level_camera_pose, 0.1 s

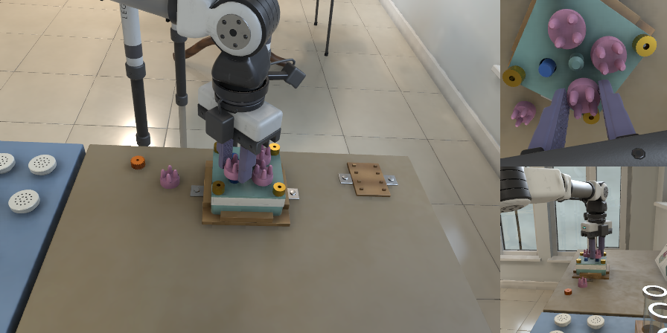R 11 407 422, 1 100 0, 72 0 -69, 30. Base. Camera 489, 6 69 72, 100 -8 0
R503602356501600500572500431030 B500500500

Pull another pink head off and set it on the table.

R503599356501600500572500431000
